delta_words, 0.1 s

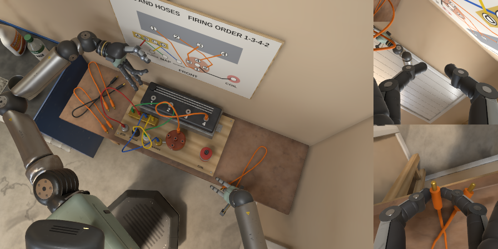R 207 1291 49, 4 99 10, -81 -2 58, 8, tips 0 -14 144, 23 97 134, 0 12 146, -23 98 133. L -158 884 501, 92 10 -37, 28 -84 47, 25, tips 0 22 145, 23 -101 130, 0 -21 147, -23 -101 131. Base. Camera 1309, 0 96 29, 100 0 0

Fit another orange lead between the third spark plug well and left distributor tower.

R up 1 close 8t500518491i500493505m500470483r500494505 L right 0 close 1t500500499i500499499m500500500r500498498 B500500500
